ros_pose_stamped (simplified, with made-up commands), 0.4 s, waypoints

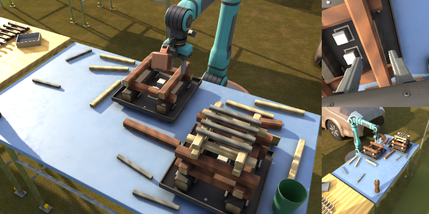R 526 -75 180, 0 0 -100, 15 99 0, 47. Base. Camera 1428 260 849, -67 -30 -68, -41 91 -1
pose: {position: {x: 0.5257, y: -0.0749, z: 0.1797}, orientation: {x: -0.074, y: -0.997, z: 0.001, w: 0.001}}
gripper: {position: 0.0466}
base: {forward: 0.0000, left: 0.0000, turn_left: 0.000}

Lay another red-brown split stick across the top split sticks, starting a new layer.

pose: {position: {x: 0.5273, y: 0.0001, z: 0.2285}, orientation: {x: -0.228, y: -0.974, z: 0.002, w: 0.002}}
gripper: {position: 0.0526}
